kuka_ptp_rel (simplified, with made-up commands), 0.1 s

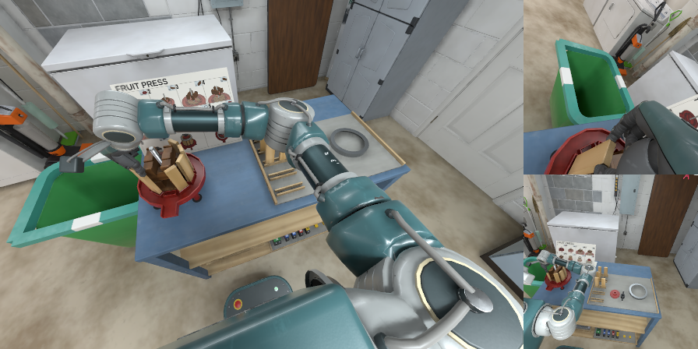R joints 81 5 -78 92 59 -72 39, 508 220 196, 0 0 -100, 68 74 0, 16, tips 16 24 124, 15 67 125, 7 44 63, -10 42 56, -22 42 51. Torso joints 711. Base. Head -18 55. Camera 123 -24 591, 54 -18 -82, -32 -95 0

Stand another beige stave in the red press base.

PTP_REL {A1 -0.62, A2 0.16, A3 -0.32, A4 -0.01, A5 -0.58, A6 0.46, A7 -0.05}
GRIP(1.4)
